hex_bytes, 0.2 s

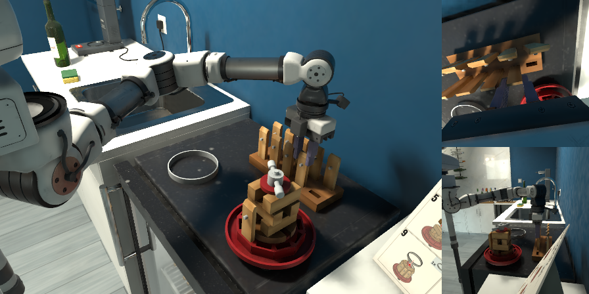R 202 456 668, 0 100 0, 57 0 -82, 29. Base. Camera 568, 0 54 84, 100 0 0

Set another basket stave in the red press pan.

8008007348017FF7E4D67800800800
